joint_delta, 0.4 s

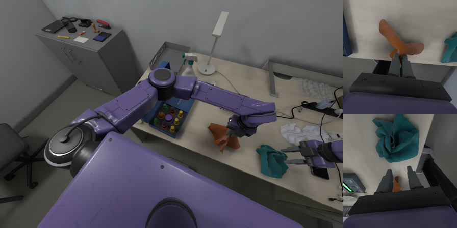R joints 100 92 68 108 72 95 59, 400 -424 143, -6 23 -97, -96 -27 0, 40. L joints 85 -8 88 79 51 106 52, 392 -158 163, 0 0 -100, -4 -100 0, 9. Torso joints 750. Base. Head 25 62. Camera 109 27 697, 43 20 -88, 42 -91 0

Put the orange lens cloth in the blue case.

R500499500500500500500500 L498519497495503492480496
